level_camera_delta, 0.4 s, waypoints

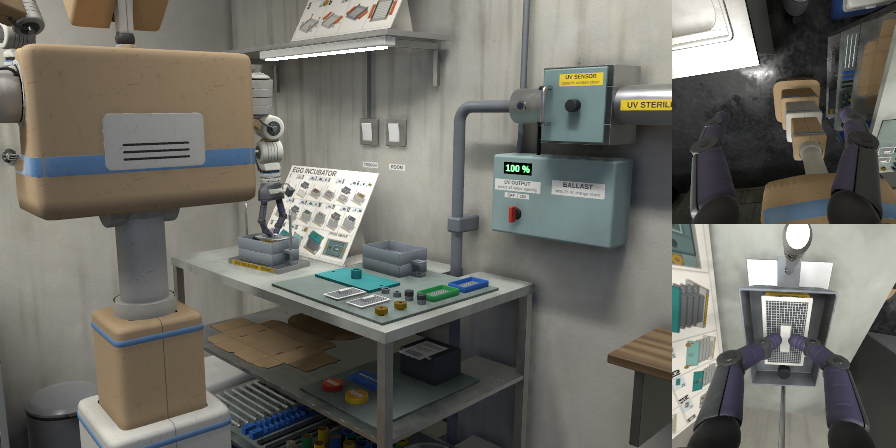R -188 355 1856, 2 100 1, -66 3 -75, 7, tips 0 -11 145, 0 13 146. L -746 60 1551, 0 100 1, 82 0 58, 126, tips 0 75 146, 0 -74 147. Base. Camera 458, 0 18 98, 100 1 0

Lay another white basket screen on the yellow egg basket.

R501506499500500500493t500509496i500486494 L500500500 B500500500
